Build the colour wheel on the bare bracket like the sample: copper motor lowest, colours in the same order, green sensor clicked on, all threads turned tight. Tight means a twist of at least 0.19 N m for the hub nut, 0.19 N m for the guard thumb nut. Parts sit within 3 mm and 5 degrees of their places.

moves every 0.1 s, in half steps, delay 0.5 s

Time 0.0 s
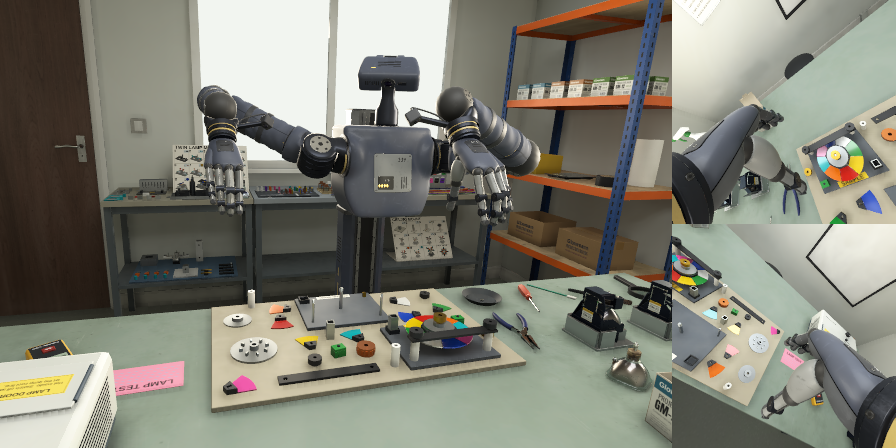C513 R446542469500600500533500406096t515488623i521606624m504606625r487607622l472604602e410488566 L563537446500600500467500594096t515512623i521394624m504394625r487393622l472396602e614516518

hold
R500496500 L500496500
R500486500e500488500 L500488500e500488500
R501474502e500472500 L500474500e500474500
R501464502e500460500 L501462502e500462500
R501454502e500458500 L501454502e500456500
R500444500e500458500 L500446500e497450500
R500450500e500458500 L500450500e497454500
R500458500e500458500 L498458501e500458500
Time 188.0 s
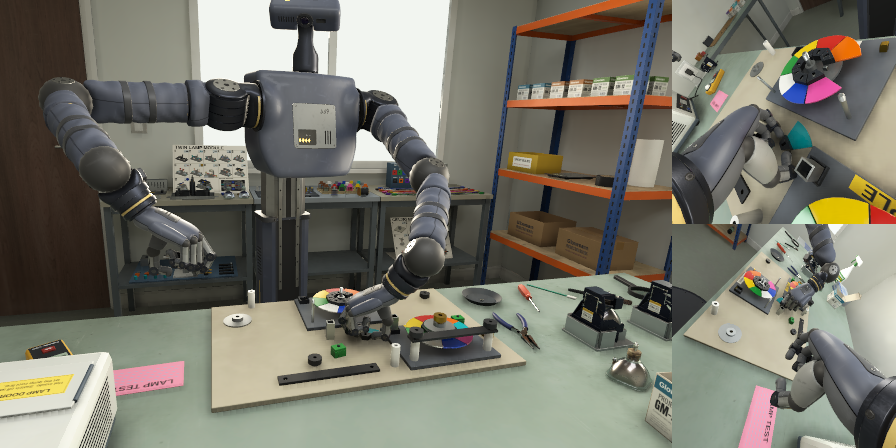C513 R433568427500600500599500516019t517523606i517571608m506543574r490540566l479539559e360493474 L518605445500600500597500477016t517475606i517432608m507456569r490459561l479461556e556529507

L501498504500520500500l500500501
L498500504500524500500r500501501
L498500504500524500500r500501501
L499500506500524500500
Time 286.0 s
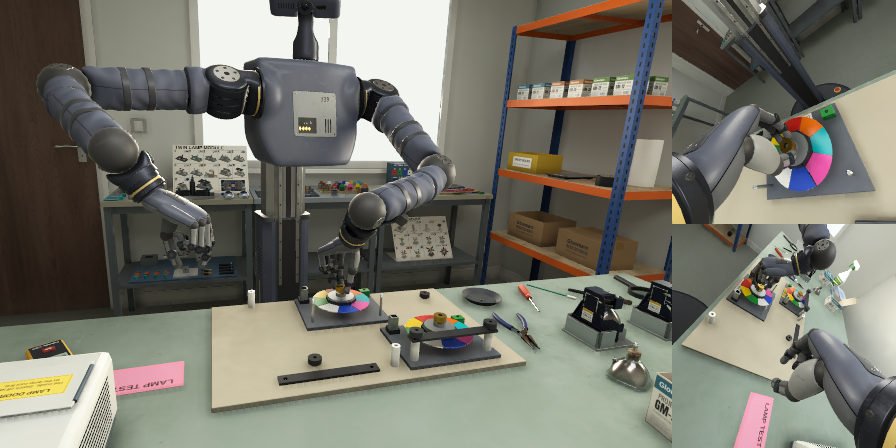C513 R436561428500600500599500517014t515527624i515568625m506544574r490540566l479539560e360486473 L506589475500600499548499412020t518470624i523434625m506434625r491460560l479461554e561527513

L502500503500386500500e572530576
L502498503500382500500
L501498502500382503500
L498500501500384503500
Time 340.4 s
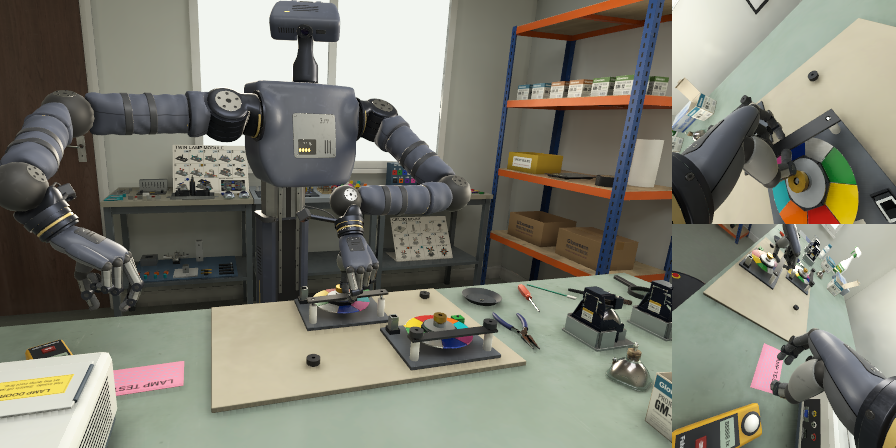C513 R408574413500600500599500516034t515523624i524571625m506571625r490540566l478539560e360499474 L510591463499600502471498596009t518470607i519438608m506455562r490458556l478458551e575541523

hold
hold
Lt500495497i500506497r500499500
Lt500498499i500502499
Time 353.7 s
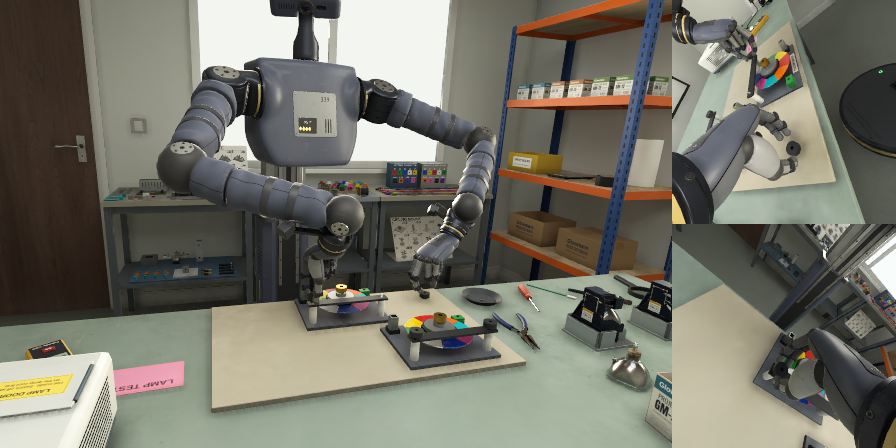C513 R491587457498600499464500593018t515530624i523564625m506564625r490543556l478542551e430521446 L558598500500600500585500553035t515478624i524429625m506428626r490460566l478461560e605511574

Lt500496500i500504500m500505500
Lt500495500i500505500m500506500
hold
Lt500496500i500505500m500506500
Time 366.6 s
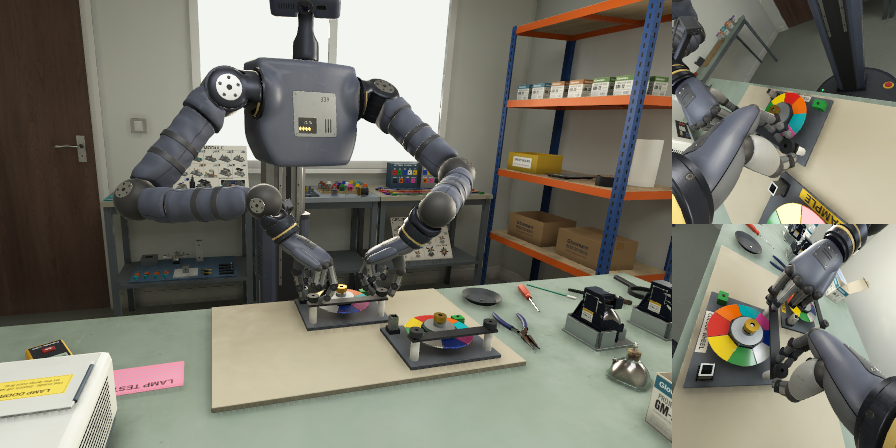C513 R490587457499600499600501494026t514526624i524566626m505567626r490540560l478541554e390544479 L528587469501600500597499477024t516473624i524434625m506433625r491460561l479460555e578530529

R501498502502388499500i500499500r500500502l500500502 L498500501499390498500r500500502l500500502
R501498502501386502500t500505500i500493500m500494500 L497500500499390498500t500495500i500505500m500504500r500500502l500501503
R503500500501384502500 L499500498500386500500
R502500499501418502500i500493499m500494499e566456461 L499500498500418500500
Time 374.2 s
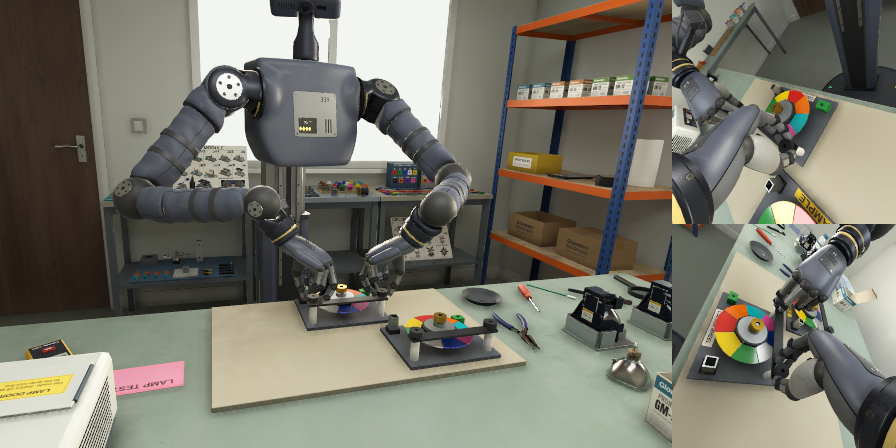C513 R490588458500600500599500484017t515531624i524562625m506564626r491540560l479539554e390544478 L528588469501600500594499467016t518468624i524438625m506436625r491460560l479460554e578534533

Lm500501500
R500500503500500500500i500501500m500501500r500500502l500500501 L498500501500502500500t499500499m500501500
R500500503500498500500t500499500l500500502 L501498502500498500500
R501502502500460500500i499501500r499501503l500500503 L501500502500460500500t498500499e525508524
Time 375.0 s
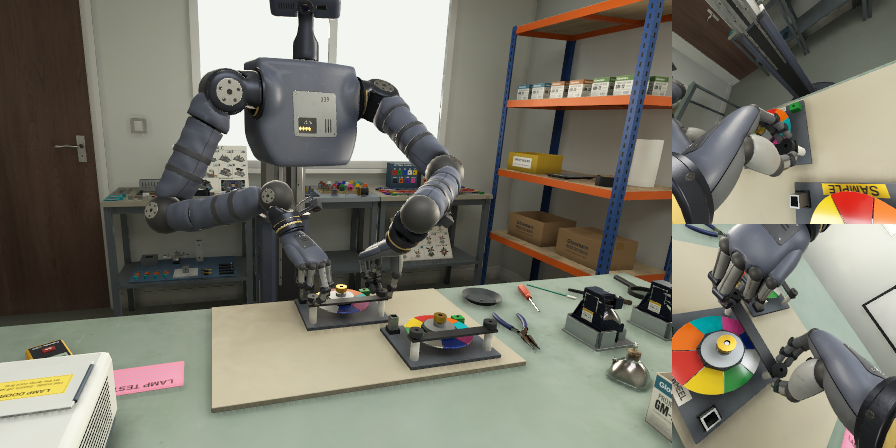C513 R490587457500600500573500432025t515527624i524566625m506568626r491539562l479539556e397557498 L528588469500600500560500420022t519471624i524435625m506434625r491460561l479460555e568528517

R499498498502388499500 L500498503498388501500t501499500
R500498497502388499500 L497498502498388501500e516532592
R502498499503388498500e579494449 L498500501498388501500t500501501i500499500r500500501l500500501e493546588
R503498500502388499500 L498500501498390501500
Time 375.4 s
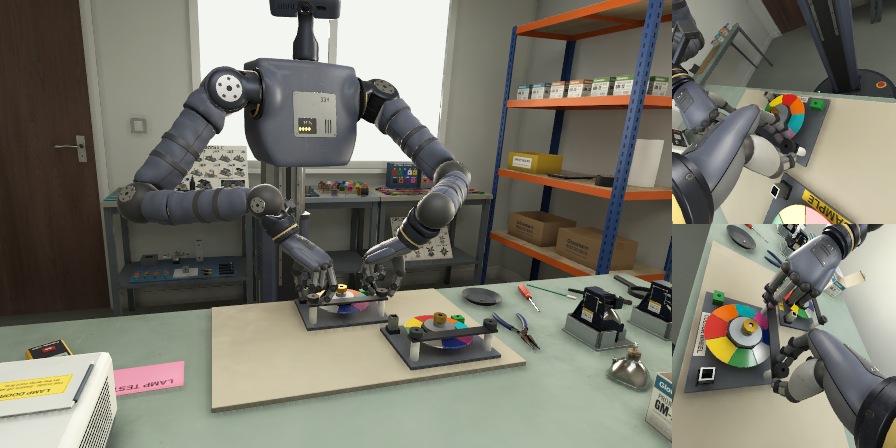C513 R490588458499600500600501498027t515526624i524567625m506568626r490540565l479539558e390543477 L528588469501600501598499481023t516472624i524435625m506434625r491460561l479460555e578534533

R501498502503390500500 L497500500499392498500e452556560
R500498500501388502500t500504500i500495500m501494499 L499498498499390498500t498496500i500504500m500504500r499500504l500501504
R500498500500384500500 L497498500499386498500t498495500
R503498500500404500500t500504500m500494499e574456455 L500498500499404498500m500499500
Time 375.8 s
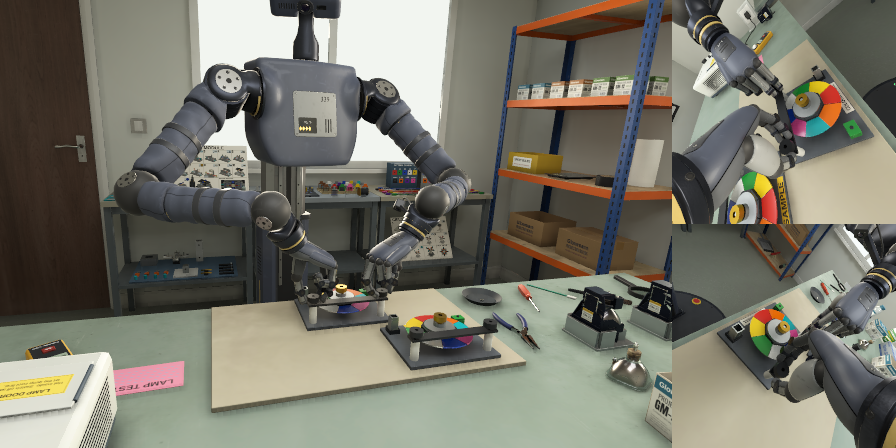C513 R490588457499600499576501565027t515526624i524568625m506568626r490540566l478539560e398538466 L528588469500600501586499551023t517472624i524435625m506434625r491460561l479460555e582539548

R500498500501490502500t499499500i500495500m499500500e509460468 L500500500499488498500t500501500i500504500m500499500
R499500498501574502500t499504499i500498500m500499500 L500502500500572497500t500499499i500499500m500502499
R500500500500610500500t501510497i499495498m500495498r500500498l501500498 L503500500500608497500t501492498i499502499m500506499r500499499l501500499
R500500500500612500500t502517495i498493497m500492497r500500497 L504500502500612500500t501484495i499505498m500508497r500500497l501500497
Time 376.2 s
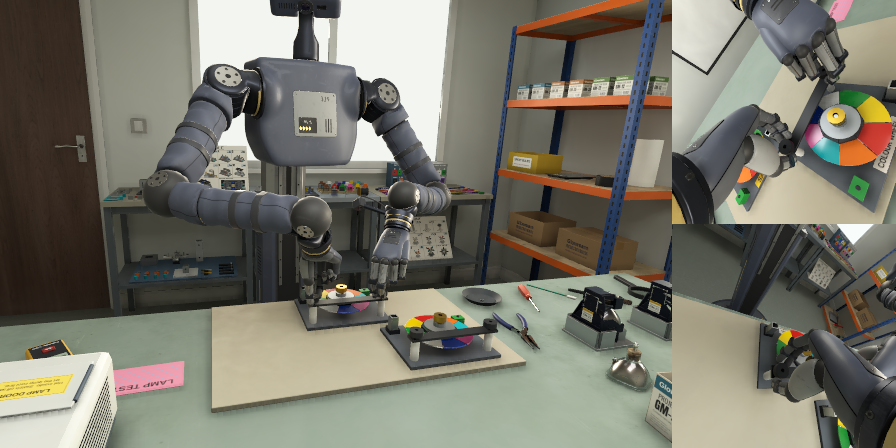C513 R490588457501600499492501600021t516528624i524565625m507565625r490540566l478539560e422535455 L527588469499600501510500599020t515471625i524436625m506435626r490460565l479461559e567554563

R497500500500610500500i498492497m500492497l501500497 L504500499500610500500t500481494i499508498m500509497e555442447
R498498501500610500500t503516495r500500497l501500497 L503500498500610500500r500500497
R498498501499612498500i499491498r500500497e414508549 L503498498500612503500r500500497l501499497
R500498503500614497500r500500497l501500498e429536575 L504498495500616503500t498484495i499506498
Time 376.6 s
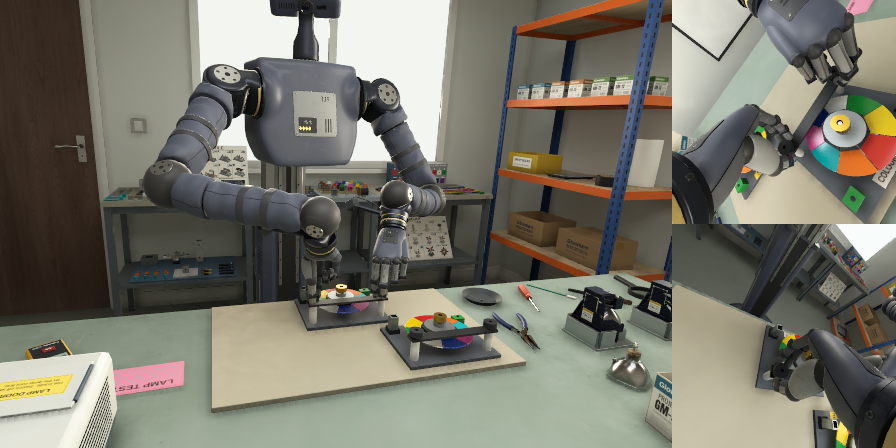C513 R490588457500600499521501598019t514529624i524563626m506563625r490540566l479539559e415531453 L527588469501600501538499592020t516471624i524437625m506435625r490460566l479461559e575550560

R500498503500614497500t504515496m499492497r500500497l500500498e452564600 L502498496500616503500r500500497
R500498503499612498500e477568604 L499498496500612500500r500499497l500500498
R500498503500612500500t502509498i499496498m500496498r500500499 L499498496500614500500t498491497i499503499m500505498r500500499l500500499
R501498502500618500500t500501500i500499500m501500500r500500501l500500501 L499498496501618502500t500499500i499500500m500501500r500500501l500500501
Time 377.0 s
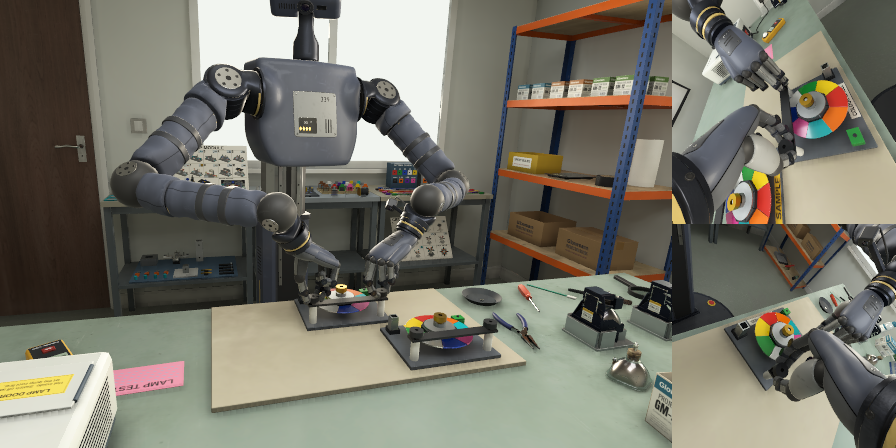C513 R490588457498600499580502560017t514530624i523563625m507563625r490540563l479539556e400532459 L528588470501600500589499545016t517469624i524439625m506435625r490460563l479461557e582541551

R500498500499576498500t500499500i500502500m501502500 L498498497501576502500t500501500i500498500m500499500
R498498501497484500500t501498500i500503500m500503500 L496498498500484500500t500502500i500497500m500497500
R501500502498412501500t501497500i500503500m500503500e469442418 L497500500500414500500t499502500i500497500m500496500
R500500500500390500500i500502500 L500500500500390500500i500498500m500498500
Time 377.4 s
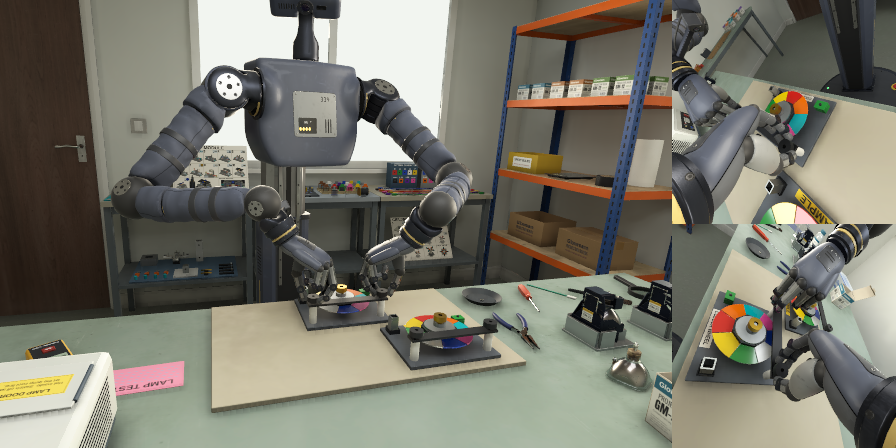C513 R490588457499600501596501471018t513530624i524563626m506563625r490540560l479539554e390546482 L528588469501600500589499454017t517469624i524439625m506435625r490460559l479460553e575532527

R499498498502390499500t500499500m500501500e506442414 L501500502500390500500
R498498497502392499500t501500500i500502500m500501500r500500502l500500502 L500498503498390501500t499501500i500498500r500500502l500500501
R499498498502392499500r500501503 L500500503498390501500t498501500l500500502
R500498500502390499500r500501504 L498500501498392501500r500500502e498546588
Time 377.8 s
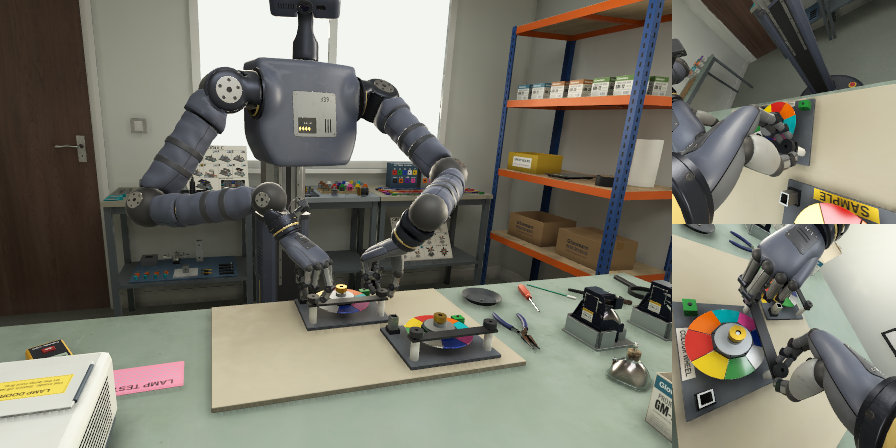C513 R490588458499600500595501470023t513528624i524566626m507566625r491540561l479539555e390546482 L528588469501600500589499454023t518472624i524435625m507433625r490460561l479460555e574532526

R503498500502390499500t501499500r500500502l500500502 L497500500500392500500r500500502l500500502e475556581
R502500499500390500500r500500502 L498500501499392498500t499501500r500500502l500500502
R500500500501390502500t501500501i500498500m500499500l500500502 L497498500499392498500t499499500m500501500r500500503l501501503e441556554
R501500502501388502500t501504501i500494500m500494500 L497500500499388498500t499495500i500504500m500505500
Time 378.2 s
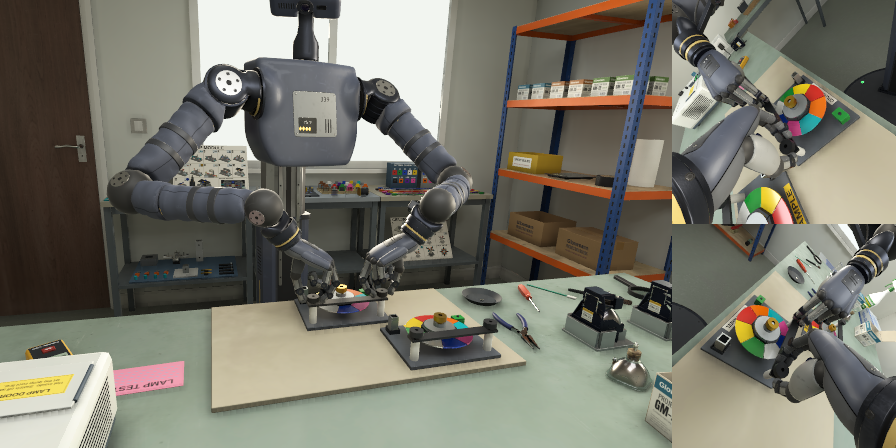C513 R490588457499600499587501549026t514526624i524568626m507568625r491540562l479539556e395537466 L528588469501600501594499534025t517473624i524433625m507432625r490460562l478460556e582538546

R503498500500384500500e595470464 L497500500499384498500
R500498500501442502500t500506500i500494500m500494500e545458464 L498500501499442498500t500495500i500504500m500502500
R499498498500538503500t499501500i500496500m500499500 L498500501500538497500t501500500i500505500m500500499
R497500500498598501500t501509497i499495498m499497498 L500502500500598497500t500498499i499500500m500503499
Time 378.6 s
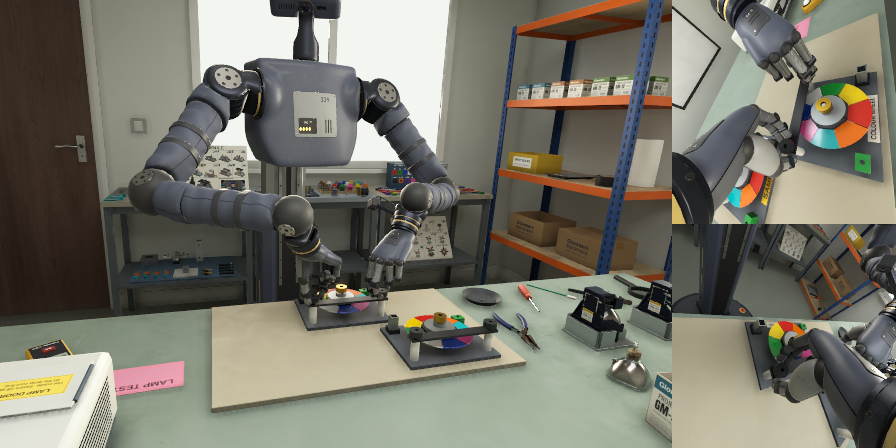C513 R490588457500600499534500594027t514526624i524568626m507568625r491540565l478539558e409536458 L528588469500600501550499587026t516473624i524433625m507432625r490460564l478460558e578547558

R498500501500616500500t503515495i498493497m499493496r499500497l501500498 L500502500500614500500t500491498i499503499m500506498r500500499l500499499
R498500501500616500500t504520494i498492497m499490496 L503500500501614502500t500484495i499505498m499509497r500500497l500500497
R500500500500614500500l501501497 L504498499501612502500t500482494i499507498m499509497e542446436
R500498500499612498500r500500497 L503498498500612500500r500500497l501500497
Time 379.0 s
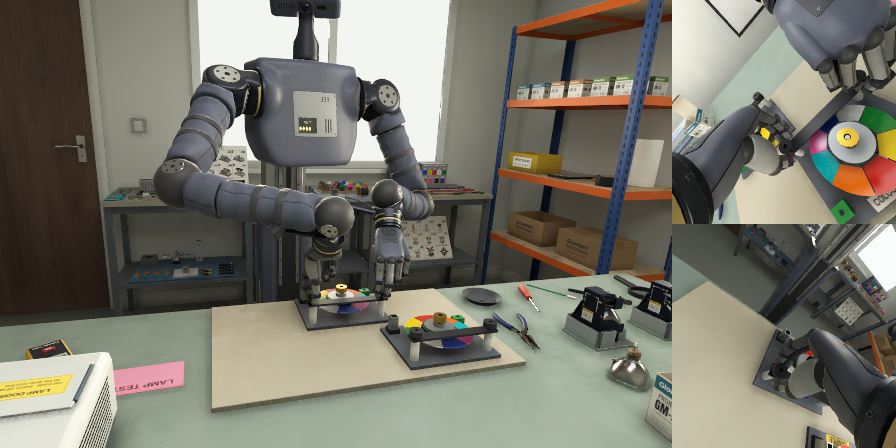C513 R490588457500600500490500600020t514528625i524563626m507563626r491540566l478539559e422529451 L527587469500600500508500600020t515470625i524436625m506434626r490460566l479461560e565556563

R500498503500612497500l501500498e424526566 L500498497498614501500i499507498r500500497l501499497
R502498503500614497500i499491497r500500497l500500498e446568602 L500498497501616502500t498485495r500500497
R501498502499614498500e473582617 L499498496501614502500r500500497l500500498
R500498500499614498500t502513496i499494498m500493497l500500499 L499498496501612502500t498488496i499505498m500507497l500500499
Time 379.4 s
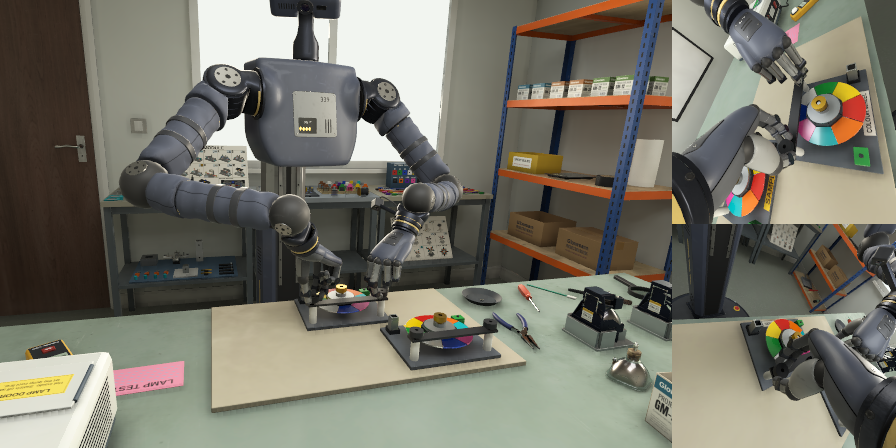C513 R490588457499600499560501580017t514530624i524562625m506563625r490540563l479539557e406531456 L528588469501600501573499569017t516468624i524438625m506436625r490460564l479461558e580545557

R501498502500616500500t501505499i499498500m500498499r500500501l501500500e522576613 L498498497500616500500t499496499i500502499m500502499r500500501
R500498500500612500500t500499500i499501500m500501500l501500501 L498498497500612500500t500501500i500499500m500499500l500500501
R497498500499574498500t501498500i500503500m500502500 L498496497501572502500t500502500i500498500m500497500e464470445
Rt501497500i500504500m500503500l500500501 L497498500503528500500t499503500i500497500m500496500
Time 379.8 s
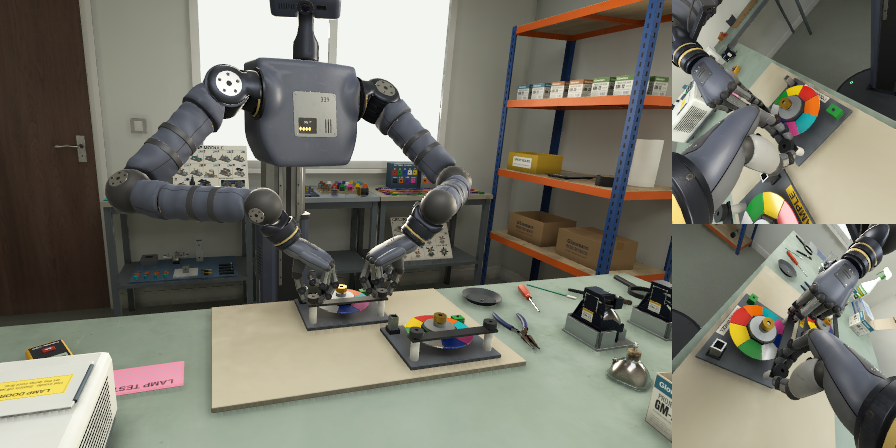C513 R490588458499600500600501510017t515530625i524561625m506563625r490540560l479540555e391538470 L528588469501600500600499492016t517468624i524438625m506436625r490460561l479460555e580537539

R499498498498506501500t501496500i500504500m500503500 Li500497500
Rt500497500i500503500 L498500501500502500500m500499500
R500500500i500502500r500500501l500500501 L500498500
Rr500500502l500500502
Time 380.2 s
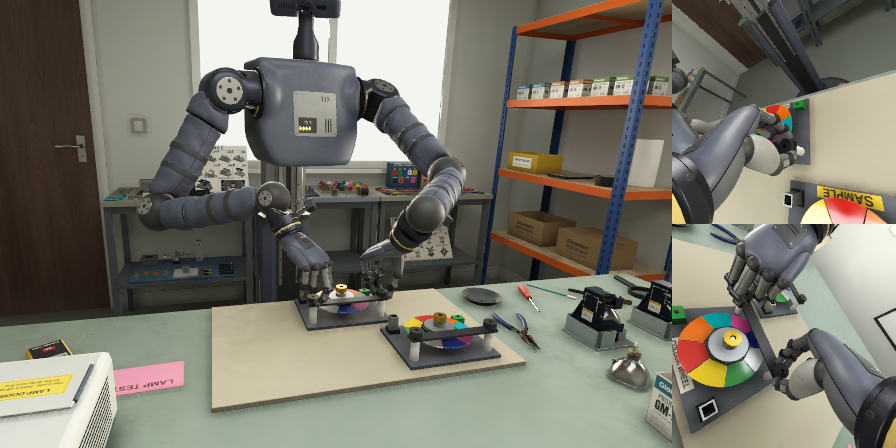C513 R490588458501600501575500434021t514528625i524563626m506565626r490540561l479540555e396556497 L528588469500600500563500422020t518470624i524436625m506435625r490460561l479460555e569528518

Rt500501500m500500499l501499503
Rr500500502
R500500500500474500500r500500502l500500502 L500500500500474500500
R500500500500426500500r500500502 L498500501499426498500
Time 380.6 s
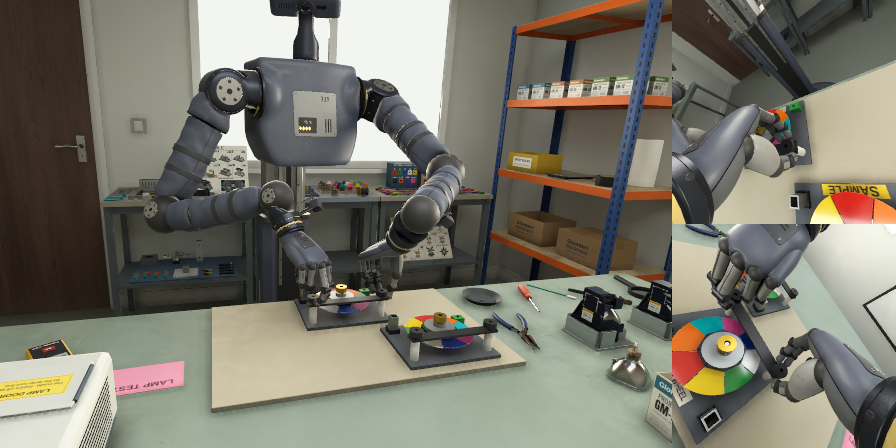C513 R490587457500600500573500432027t515525625i524567625m506568626r490540561l479540555e397556497 L528588469500600500560500420025t517472624i524433625m506432625r490460561l479460555e568527517

R500500500500394500500r500500502l500500501 L500502503500394500500
R499500498500388500500e479428394 L501500502500388500500e554532589
R499498498502390499500 L501500502500390500500
R499498498502390499500e532464426 L501498502498390501500
R499498498502390499500 L498500501498390501500r500500501l501500501
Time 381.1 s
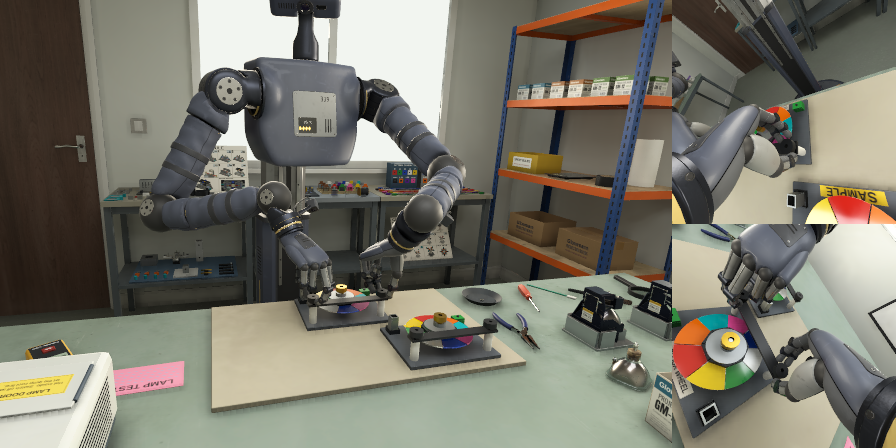C513 R490588458500600500583500444027t515526625i524567626m506568625r490540564l479539559e396555495 L528587469500600500571500430025t517472624i524433625m506432625r490460561l479460555e569528519

R501498502503390500500 L497500502498392501500t499501500r500500502l500500502e498544588
R502498499503390500500 L497500502498392501500i500499500r500499503l500500503
R502498499502390499500 L498500501500390500500r500500502l500500502e460556567
R500498500500390500500t500503500i500498500m500499500 L499498498499390498500t499499500i500501500m501502500r500500503l500500503
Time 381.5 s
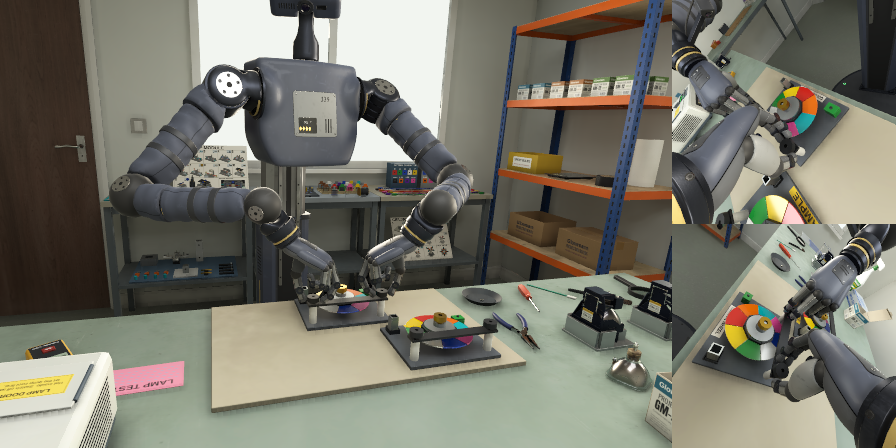C513 R490588457499600499595501532027t515526625i524567626m506568625r490540566l479539559e393539470 L528588469501600501599499516025t517473624i524433625m506432625r490460561l479460555e582536541

R501500502501388502500t500506500i500494500m500496500 L497498500499388498500t499495500i500504500m501505500
R501500502501386502500e592464459 L497498500499386498500
R500498500501452502500t500503500i500494500m500495500e537456463 L500500500499450498500i500504500m500505500
R499498498498546501500t499500499m500495500 L500500500500546497500t500501500i500504500m500500499
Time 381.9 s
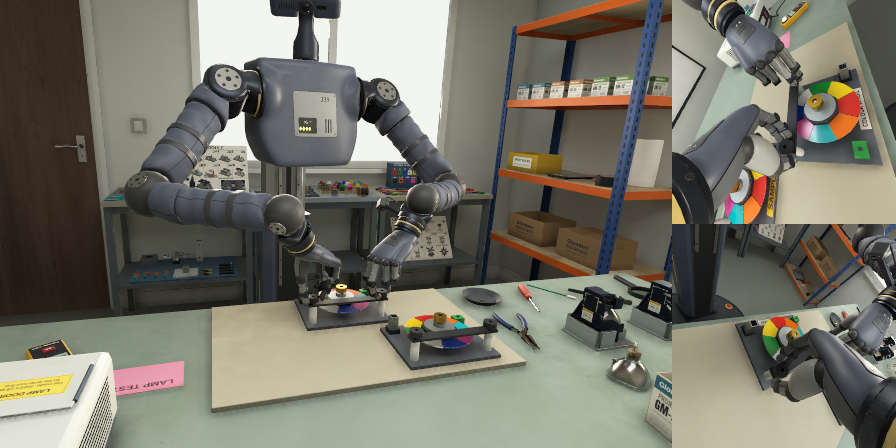C513 R490588457500600500550500587027t515526625i524567626m506568625r490540566l479539559e405537461 L528588469500600501565499576026t516473624i524433625m506432625r491460564l479461557e581543555

R500500500500600500500t500504499i499497499m500499500 L501502502500602497500i500504500
R500500500500612500500t502511497i499495498m500496498r500501499l500500499 L501502502500612500500i500505500
R500500500500612500500t502518496i498493498m500494497r500500497l501500497 L503500500500610500500t500492498i499502499m500505499r500500499l500500499e564438452
R500500500500610500500t503520494i498491497m500492496 L504500499501610502500t501485496i498504498m499508498r500500497l500500497
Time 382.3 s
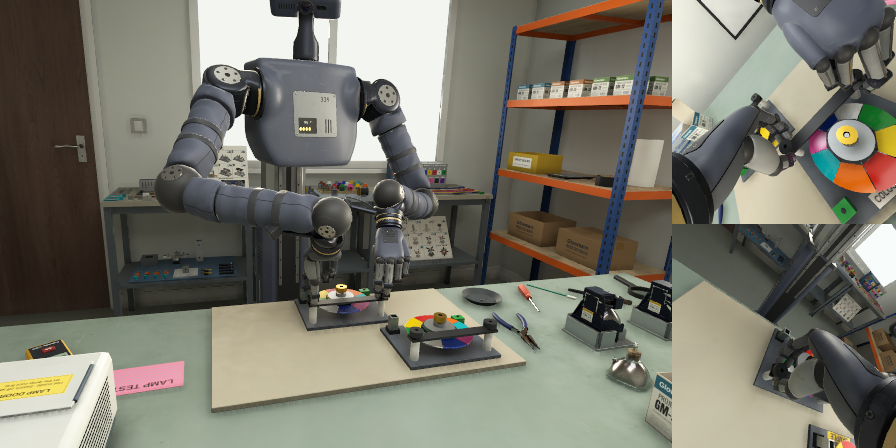C513 R490588457500600500475500597020t516529625i524563626m506565625r490540566l479539559e424533453 L527587469499600500492500600020t515470625i524436625m507434626r491460566l479461560e564557563

R500498500499610498500r500500497 L503500500501612502500t501481494i498507497m499510497l501500497
R501500502499610498500t502518494m499491496r500500497l501500497e425520560 L502500499501614502500t500483495r500500497
R501498502500612497500e449556593 L502498499501616502500t499484495i499509497m500509497r500500497l501499498
R501498502502612499500r500500497e469568603 L502498499500614503500t498485495l500500498
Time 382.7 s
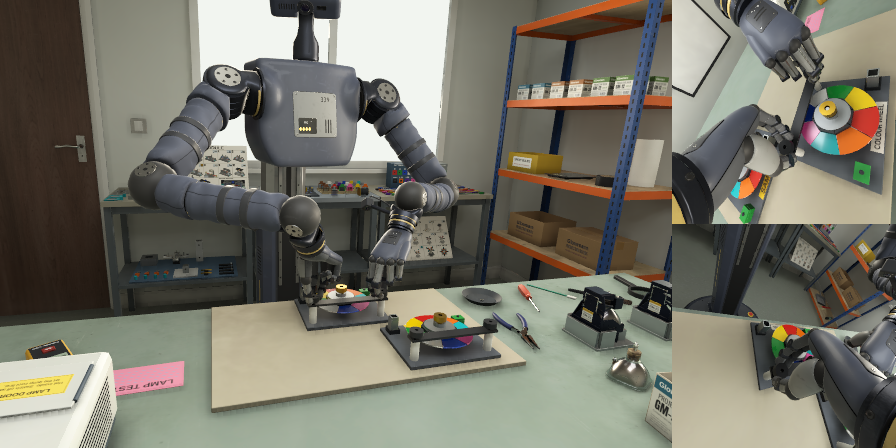C513 R490588457499600500543501590018t515530625i524562626m506564625r490540565l479539559e411532454 L527588469501600500558499582021t515472625i525439626m507434625r491460566l479461560e577547559

R501498502500612500500t502513496i499493498m500494498l500500499 L499498498500612503500t498488497i499506498m500507498
R503498500498614501500t501504499i500497499m500498499r500501500l500500501e522574603 L499498498500616500500t499496499i500502499m500502499r500500501l500500501
R502498499498602501500t500499500i500501500m500501500r500500502 L499498498502604499500t500501500i500499500m500499500
R500498500500522500500t500498500i500502500m500502500 L500498500502524499500t500502500i500497500m500498500
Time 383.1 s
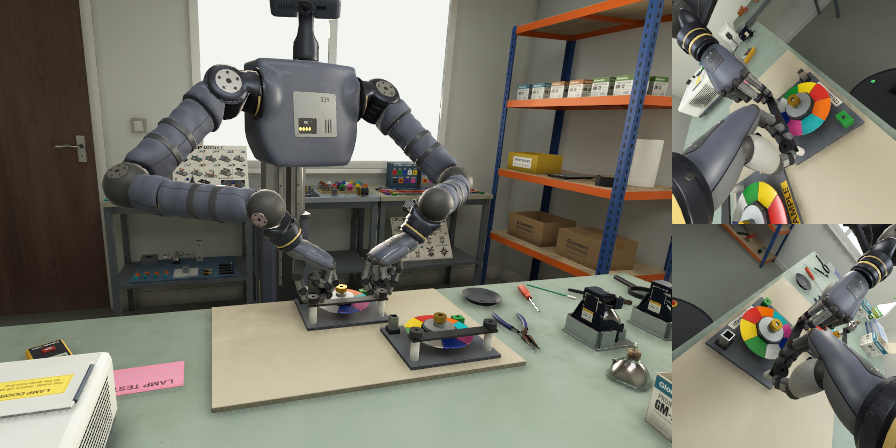C513 R490588457500600500598500520017t515531625i524562626m506564625r490540561l479539555e391538470 L528588469501600500600499503016t517469624i524438625m506436625r491460562l479460557e581536539

R501500502498432501500t500497500i499503500m500503500 L498500501500436500500t500503500i500496500m500496500l500500501
R500502500498392501500t500496500i500504500m500503500 L500500500500396500500
R499502498501388502500i500503500m500502500e496434404 L500500500501390502500m500499500
R498500497503390500500m500499500 L498500501500390503500r500500501
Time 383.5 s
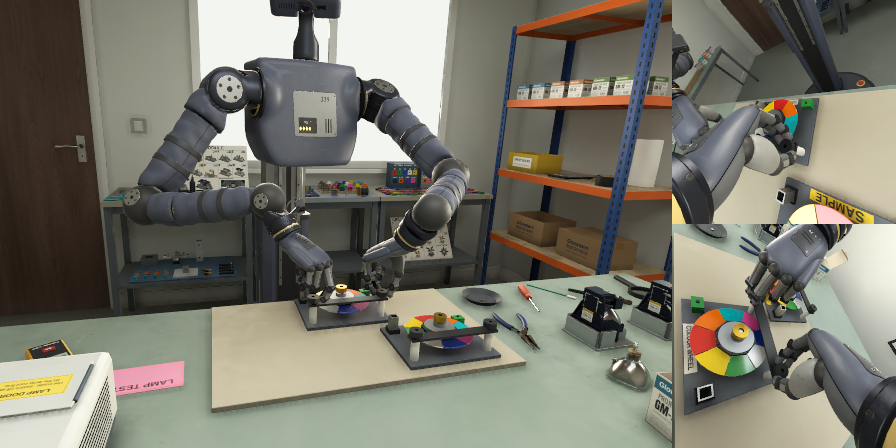C513 R490588458500600501586500450018t515530625i524562626m506565625r491540560l479539555e391549486 L528588469500600499577499436018t517469624i524438625m506436625r491460562l479460556e573530524

R499498498502390499500i500502500m500499500r500500502l500500502 L498500504498390501500t499501500i500499500r500500502l500501501
R500498500502390499500i500501500 L497498502500392500500t498501500l500500501e510538590
R501500502503388500500r499500503 L497498502500392500500m500499500r499500502l500500502e485550584
R501500502503388500500l500500502 L498500501499392498500t498501500
